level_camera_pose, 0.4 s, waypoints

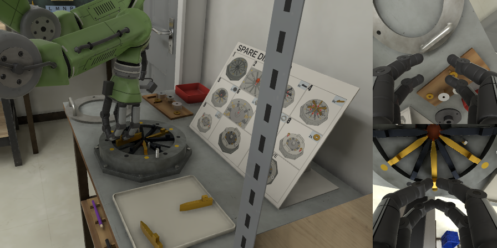R -147 389 705, -15 98 -13, 66 0 -75, 2, tips 19 -9 146, 18 9 146, -18 4 146, -18 -5 145. L -155 363 1060, 0 100 0, 23 0 97, 34, tips 18 25 147, 18 -25 147, -18 -25 147, -18 25 147. Base. Camera 472, 3 44 90, 100 -6 0
R463597426485598487566500425002t500500500i500500500m500500500r500500500 L461591515500600500523500597034t500500500i500500500m500500500r500500500 B500500500

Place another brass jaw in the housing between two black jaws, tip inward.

R463600426486598487566499425000t500523487i500468481m500471480r500528482 Lm500499500
